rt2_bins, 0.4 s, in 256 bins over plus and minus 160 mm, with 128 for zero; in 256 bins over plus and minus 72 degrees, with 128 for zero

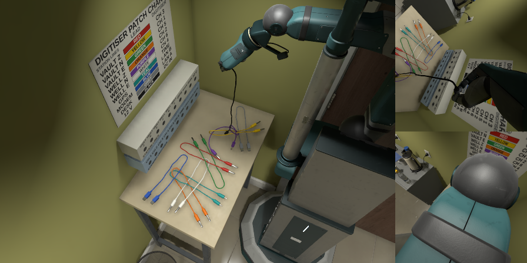R 6 457 1362, 48 41 -78, -82 52 -24, 2, tips 16 34 124, 17 58 125, 7 45 62. Base. Camera -654 192 2004, 49 29 -82, 46 -89 -4

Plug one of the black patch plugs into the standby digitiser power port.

0 130 135 166 127 128 127 255 128 128 128 128 128 128 128 128 128 128 128 128
